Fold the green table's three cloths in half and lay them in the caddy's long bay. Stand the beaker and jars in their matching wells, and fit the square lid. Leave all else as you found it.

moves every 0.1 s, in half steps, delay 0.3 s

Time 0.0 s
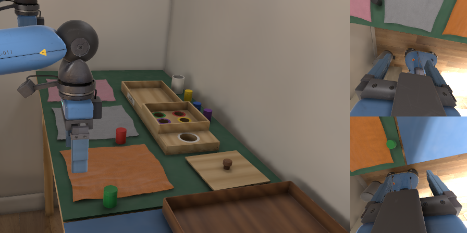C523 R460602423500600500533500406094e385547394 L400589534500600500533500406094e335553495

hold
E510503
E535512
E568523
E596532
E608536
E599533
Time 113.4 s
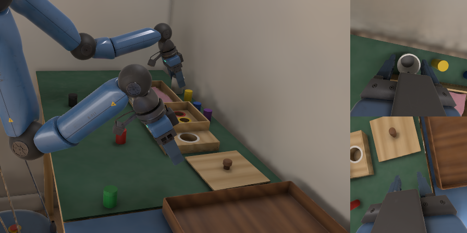C523 R512622468548586517533500406045e422620468 L518633649537591515538500407070e426592604

hold
hold
L497500501500500500497
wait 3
L500500500500500500497
hold
L500498500500500500497
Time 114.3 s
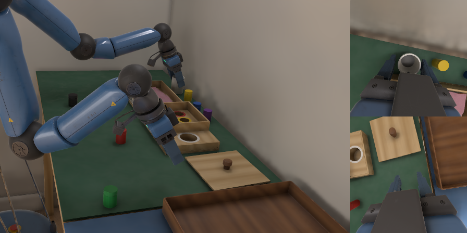C523 R512622468548586517533500406045e422620468 L518633649537591515538500407067e425593604

hold
L500498500500500500497
hold
L500500500500500500497
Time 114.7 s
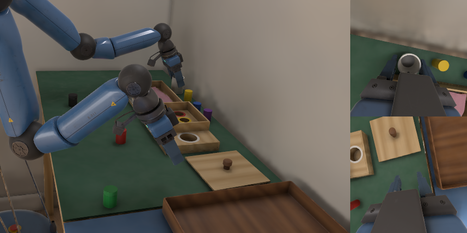C523 R512622468548586517533500406045e422620468 L518633649537591515538500407061e426592604

hold
L500500500500500500497
hold
L500502500500500500497
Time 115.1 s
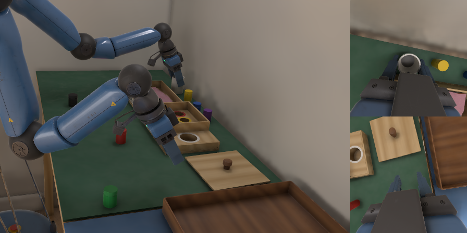C523 R512622468548586517533500406045e422620468 L518633649537591515538500407055e426592604

hold
L500502500500500500497
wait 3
L498494499
L498486499
L500476500
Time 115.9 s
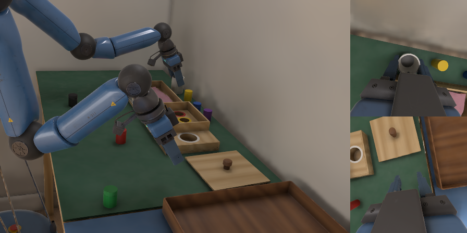C523 R512622468548586517533500406045e422620468 L518633649538591515538500407051e426592604

R500498500502500501500 L500470500
L500468500
L500466500
L498464495500502500500
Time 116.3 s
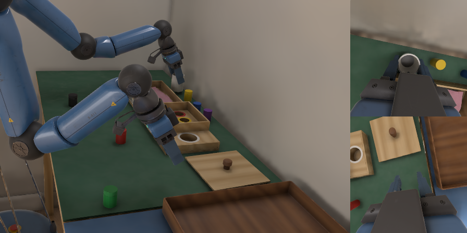C523 R512622468547586517533500406045e422620468 L518629649538591515538500407051e426592604

L498462486500504500500
L498458477500506500500
L499458470500510500500
L500468464500512500500
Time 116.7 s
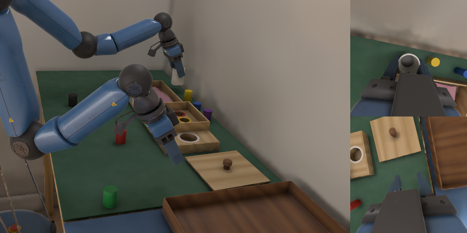C523 R512622468547587517533501406045e422620468 L518622648538591515537500407051e427591604

L499478462499512502500
R500500500 L499488457499514502500
L501494453500514500500
L500498446500516500500
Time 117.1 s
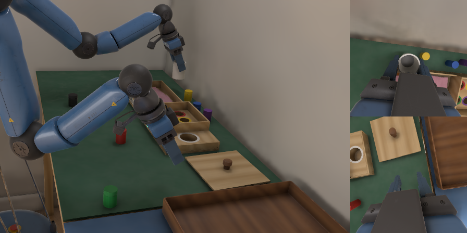C523 R512622468547587517533501406045e422620468 L517614640539592512529500404051e428591602

L501498440498520499500
L501498436498522499500
L503498432500522500500
L503498428500524500500
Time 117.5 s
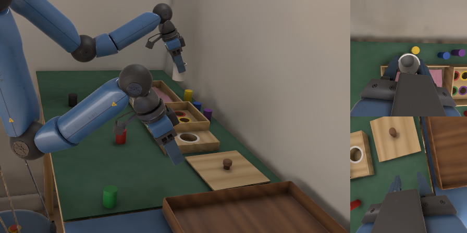C523 R512622468547587517533501406045e422620468 L518613628540591506516500401051e427594598

L503498423500524500500
L504498421500524500500
L504498421500526500500
L504500421500526500500
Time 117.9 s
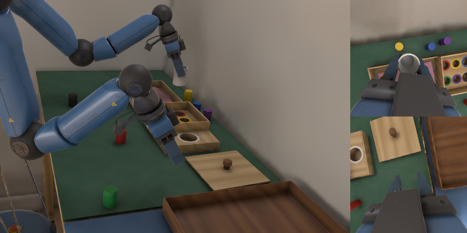C523 R512622468547587517533501406045e422620468 L518613612541591499498500400051e427596592

L504500421500526500500
L503498423498526499500
L504498426498524499500
L504500426499524502500
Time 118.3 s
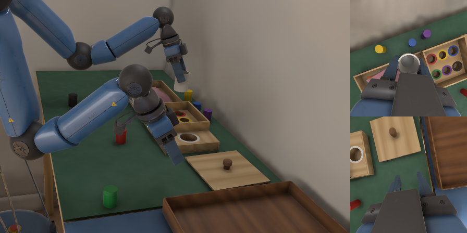C523 R512622468547587517533501406045e422620468 L519613594540591491478500402051e427597586

L504498421499524502500
L504498417500526500500
L503500414500528500500
L504498412500528500500
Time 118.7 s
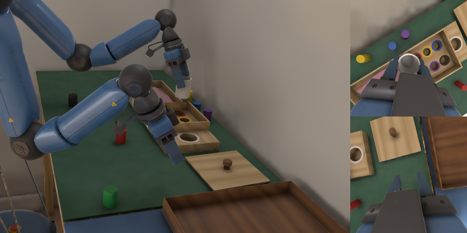C523 R512622468547587517533500406045e422620468 L520612577537591484460499408051e429596580

L505498411498528499500
L505498411498528499500
L503500414500528500500
L503500419500526500500
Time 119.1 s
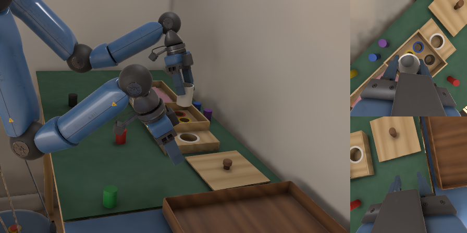C523 R512622468547587517533501406045e422620468 L521612560533591477444500417051e430595574

L504500426500522500500
L504498435498520499500
L504498444498516499500
L502500456500512500500
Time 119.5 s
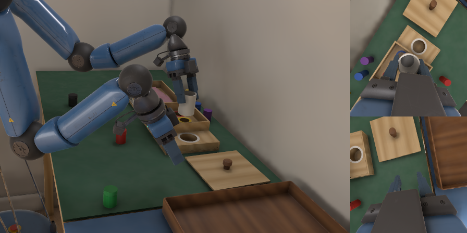C523 R512622468547587517533501406045e422620468 L522613539527592470427500432051e434591565

L501500467500506500500
L501506476
L501512485
L503518490
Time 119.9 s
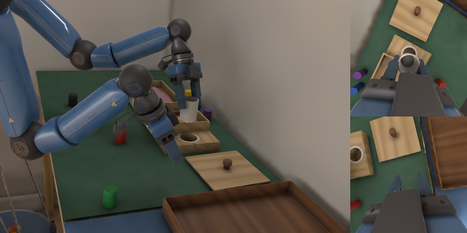C523 R512622468547587517533501406045e422620468 L523613530524591468421499439051e435588562

L502524492
L501524494
L500522496
L499520497
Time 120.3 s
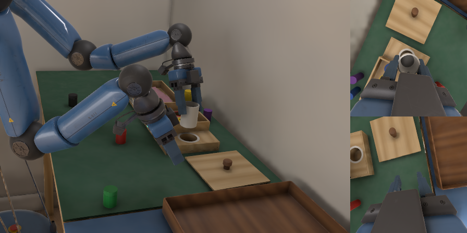C523 R512622468547587517533501406045e422620468 L524617526524591467421499439051e435588560

L498516499
L500514500
L500512500
L500510500
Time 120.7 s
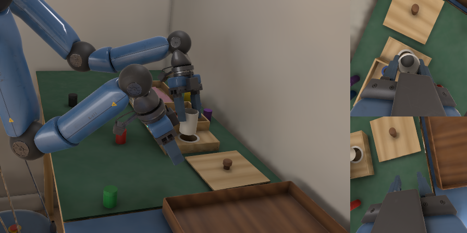C523 R512622468547587517533501406045e422620468 L524622526524591467421499439051e434590560

L500508500
hold
L499502502
hold
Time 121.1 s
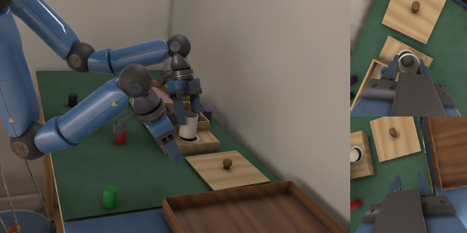C523 R512622468547587517533501406045e422620468 L524624525524591467421499439051e434590560

hold
L501498498
L501500498
L503500499
L504502500
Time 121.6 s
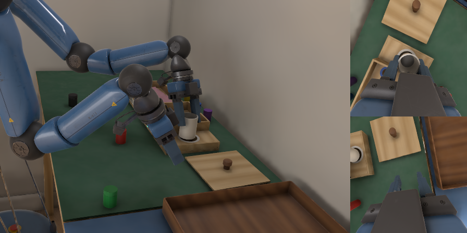C523 R512622468547587517533501406045e422620468 L524624526524591467421499439051e433590560

hold
L502500501
hold
hold
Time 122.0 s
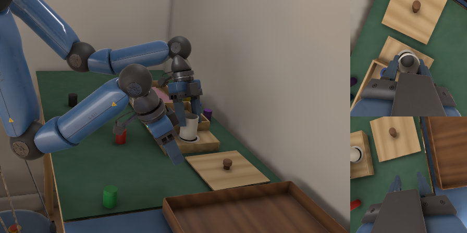C523 R512622468547587517533501406045e422620468 L524625525524591467421499439051e434590560

hold
L501500498
hold
L500502500
L500504500
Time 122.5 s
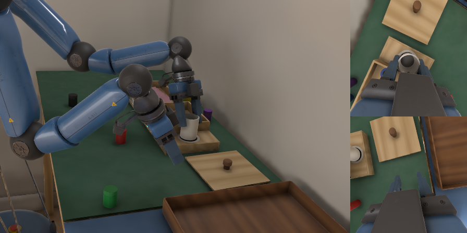C523 R512622468547587517533501406045e422620468 L525625525524591467421499439051e434589560

L500506500
L500508500
L500508500
hold
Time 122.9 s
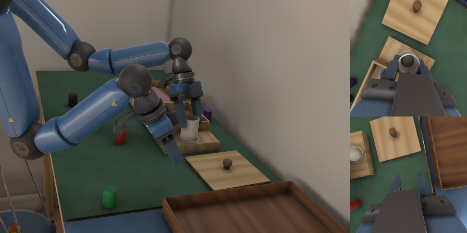C523 R512622468547587517533501406045e422620468 L525626525524591467421499439051e434589560

L498502499
hold
hold
hold
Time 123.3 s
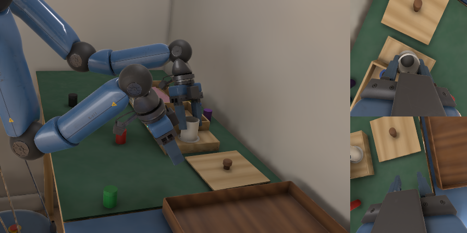C523 R512622468547587517533501406045e422620468 L525627525524591467421499439051e434590560

L499502502
L499506502
L500508500
L500510500
L500510500
